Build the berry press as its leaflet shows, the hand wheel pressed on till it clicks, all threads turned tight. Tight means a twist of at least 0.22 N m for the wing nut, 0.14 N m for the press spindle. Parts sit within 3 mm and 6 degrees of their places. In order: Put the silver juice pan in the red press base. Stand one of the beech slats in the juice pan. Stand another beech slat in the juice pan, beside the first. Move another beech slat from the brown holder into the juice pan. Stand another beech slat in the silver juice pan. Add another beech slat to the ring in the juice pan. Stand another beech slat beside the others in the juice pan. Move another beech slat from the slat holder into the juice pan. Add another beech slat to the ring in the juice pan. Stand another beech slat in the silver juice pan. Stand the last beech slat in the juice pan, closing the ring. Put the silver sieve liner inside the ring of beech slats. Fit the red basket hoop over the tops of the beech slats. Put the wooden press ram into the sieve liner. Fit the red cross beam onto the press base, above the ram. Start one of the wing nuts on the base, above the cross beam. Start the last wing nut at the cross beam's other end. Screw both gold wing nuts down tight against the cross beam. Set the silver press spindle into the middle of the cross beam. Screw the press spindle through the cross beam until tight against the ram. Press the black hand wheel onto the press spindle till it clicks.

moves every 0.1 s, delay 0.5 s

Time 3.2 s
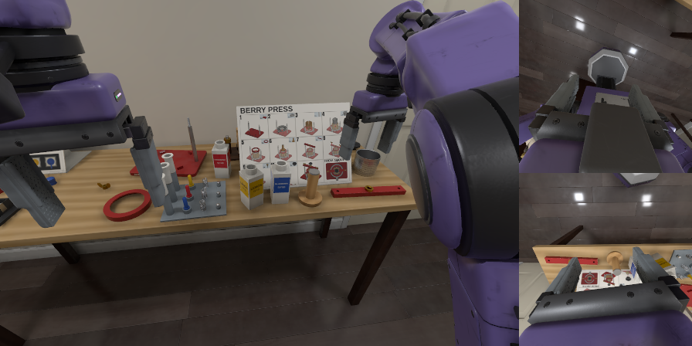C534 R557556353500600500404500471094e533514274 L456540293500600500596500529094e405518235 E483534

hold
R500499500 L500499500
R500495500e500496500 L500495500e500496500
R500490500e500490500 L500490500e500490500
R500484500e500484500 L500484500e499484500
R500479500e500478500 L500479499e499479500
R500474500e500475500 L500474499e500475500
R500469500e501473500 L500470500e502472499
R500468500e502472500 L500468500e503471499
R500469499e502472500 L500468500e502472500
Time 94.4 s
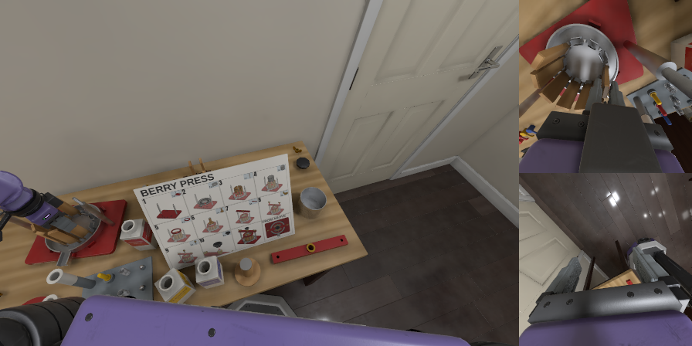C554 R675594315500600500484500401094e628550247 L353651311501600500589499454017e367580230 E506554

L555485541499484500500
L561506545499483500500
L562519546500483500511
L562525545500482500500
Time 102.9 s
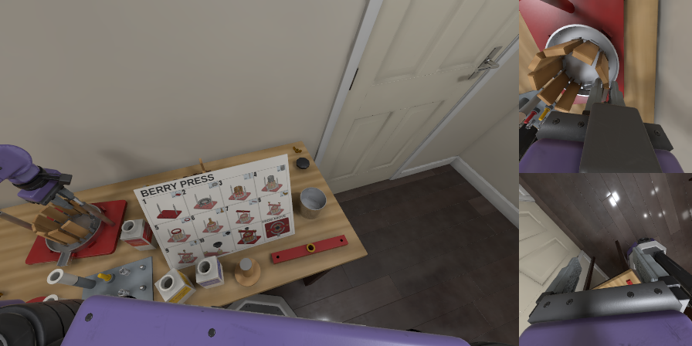C554 R675594315500600500484500401094e628550246 L344654330500600500517500599017e366575253 E506554

L566469518499512500500
L577490521499518500500
L581505522499522500500
L583512522500525500500
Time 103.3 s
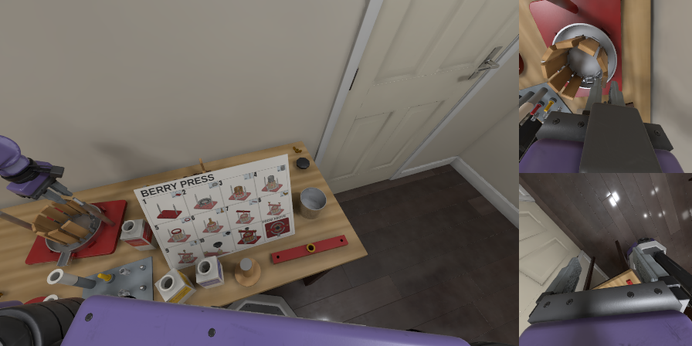C554 R675594315500600500484500401094e628550246 L345643331501600500517500599017e365575250 E506554

L583515522500527500511
L584515522500529499500e510495542
L583516522500529499500e514497547
L583515523500530499500e519499551
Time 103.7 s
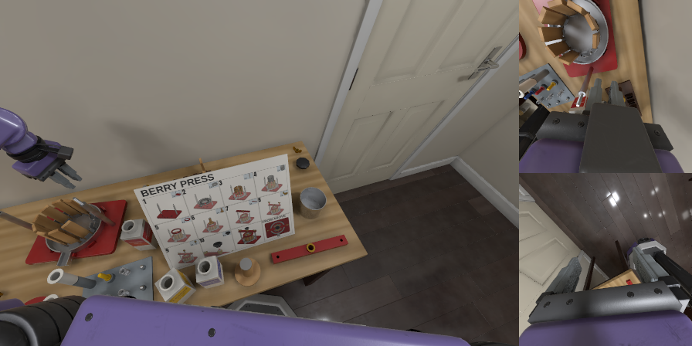C554 R675594315500600500484500401094e628550247 L364630336500600500528500596017e365574252 E506554

L583515522500529499500e524500553
L584515522500529499500
L583516522500527499500
L581518522501525500500
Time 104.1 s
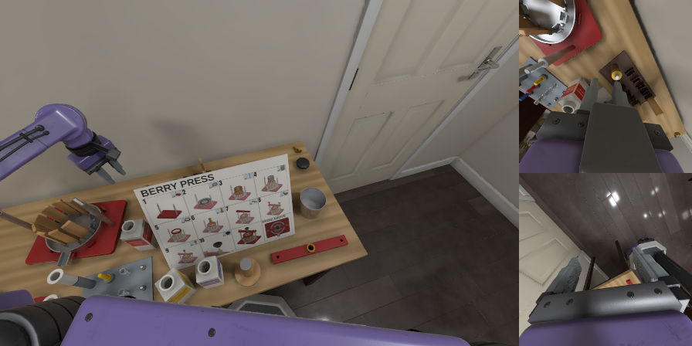C554 R675594315500600500484500401094e628550247 L391634343499600500554500584028e368571263 E506554

L575519520501522500500e541507548
L560521516501516500500e537510537
L542519511
L522513507501504499500
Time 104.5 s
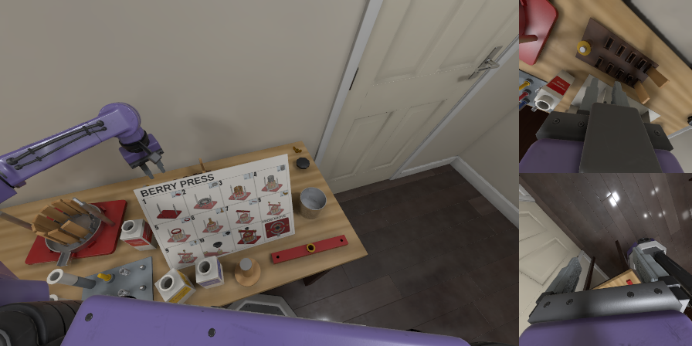C554 R675594315500600500484500401094e628550246 L418639351500600499579501561028e375571280 E506554

hold
hold
hold
hold
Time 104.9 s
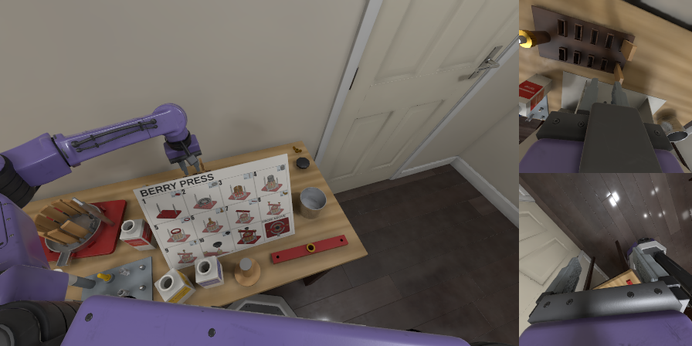C554 R675594315500600500484500401094e627550246 L443644357499600500592501539028e388572297 E506554

L500510500
L500520500499500500500
L500526499
L499524500
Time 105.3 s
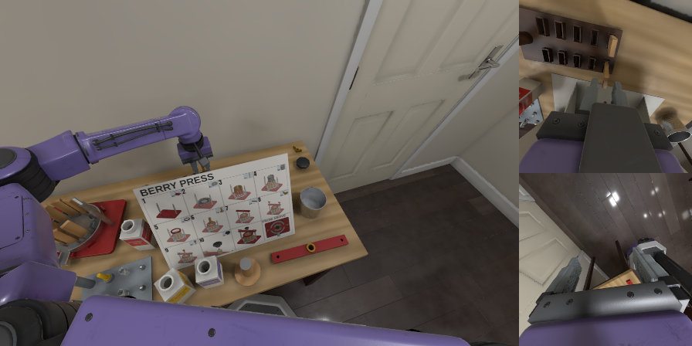C554 R675594315500600500484500401094e628550247 L449647359500600500594500535028e392573300 E506554

L500516500
L500509500500500500472
hold
hold
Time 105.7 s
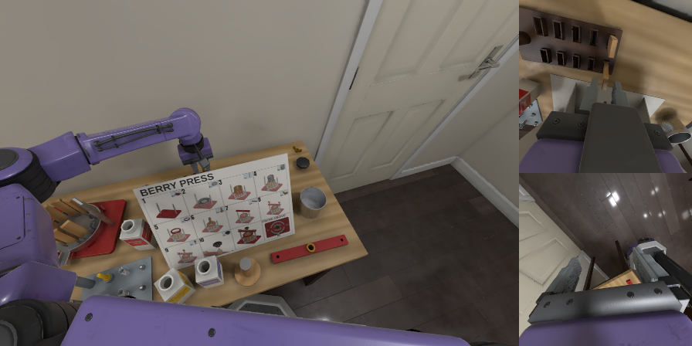C554 R675594315500600500484500401094e627550247 L449650359500600500594500535028e392574300 E506554

hold
L499497500
L498483500e495496496
L494465500e491490493
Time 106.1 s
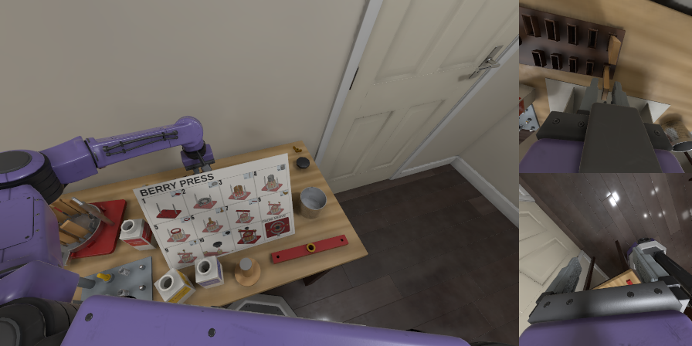C554 R675594315500600500484500401094e628550247 L449656359500600499594500535016e394576301 E506554

L478450499500501500500
L458446498500502500500
L438455498500503500500
L425467498500504500500e466493463
